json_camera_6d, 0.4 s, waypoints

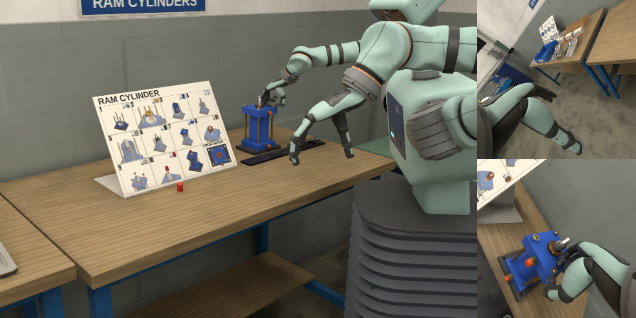R 124 -185 1806, -1 94 33, -86 -17 47, 12, tips 14 22 91, 15 57 91, 6 37 62. L 139 -7 836, -1 94 33, 96 -7 25, 81, tips 13 10 103, 18 -89 104, 3 -90 105. Base. Camera 576, 1 -94 -33
{"right": {"position": [0.124, -0.185, 1.806], "rotation": [-0.504, 0.282, -0.816, -0.864, -0.171, 0.474], "gripper": 0.012, "thumb": [0.014, 0.022, 0.091], "index": [0.015, 0.057, 0.091], "middle": [0.006, 0.037, 0.062]}, "left": {"position": [0.139, -0.007, 0.836], "rotation": [-0.263, -0.319, 0.910, 0.965, -0.074, 0.253], "gripper": 0.081, "thumb": [0.013, 0.010, 0.103], "index": [0.018, -0.089, 0.104], "middle": [0.003, -0.090, 0.105]}, "base": [0.000, 0.000, 0.000]}

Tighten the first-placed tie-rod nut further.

{"right": {"position": [0.124, -0.184, 1.806], "rotation": [-0.504, 0.283, -0.816, -0.864, -0.171, 0.474], "gripper": 0.005, "thumb": [0.014, 0.027, 0.091], "index": [0.015, 0.052, 0.092], "middle": [0.006, 0.037, 0.062]}, "left": {"position": [0.139, -0.007, 0.836], "rotation": [-0.263, -0.319, 0.910, 0.965, -0.075, 0.252], "gripper": 0.081, "thumb": [0.013, 0.010, 0.103], "index": [0.018, -0.089, 0.104], "middle": [0.003, -0.090, 0.105]}, "base": [0.000, 0.000, 0.000]}
